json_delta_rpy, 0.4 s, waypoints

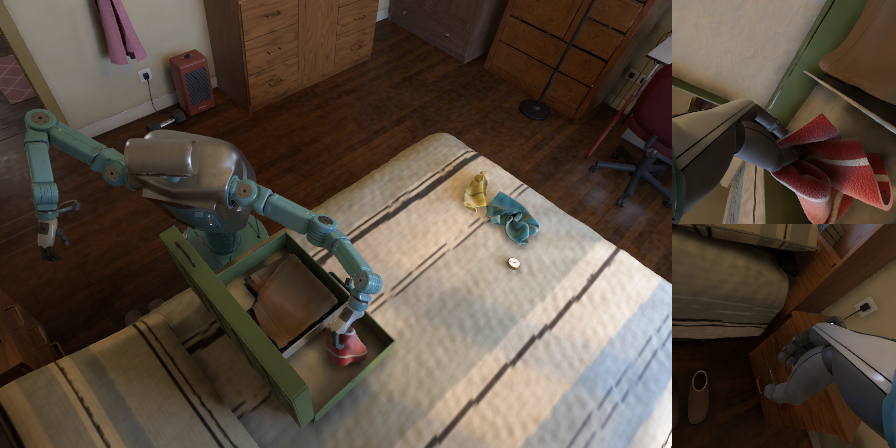R 468 -369 91, -7 0 -100, 100 2 -7, 42, tips 15 18 124, 21 75 126, 4 75 125. L 607 666 116, 30 13 -95, -79 59 -16, 3, tips 22 -34 124, 22 -53 126, 4 -52 125. Base. Camera 1146 650 1409, -61 -5 -79, -18 98 7

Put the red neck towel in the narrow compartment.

{"right": {"position": {"x": -0.1, "y": -0.1, "z": -0.3}, "grip": 0.44, "thumb": {"thumb_x": 0.0, "thumb_y": -0.7, "thumb_z": -0.1}, "index": {"index_x": 0.0, "index_y": -0.1, "index_z": 0.0}, "middle": {"middle_x": 0.0, "middle_y": 0.1, "middle_z": 0.0}}, "left": {"position": {"x": 63.9, "y": -51.6, "z": -24.9}, "rotation": {"roll": 6.2, "pitch": 5.5, "yaw": 0.7}, "grip": 0.00, "thumb": {"thumb_x": -4.7, "thumb_y": -18.4, "thumb_z": -6.8}, "index": {"index_x": -2.0, "index_y": 14.2, "index_z": -5.1}, "middle": {"middle_x": 0.7, "middle_y": 5.6, "middle_z": -2.9}}, "base": {"forward": -0.1, "left": 0.1, "turn_left": 0.0}}
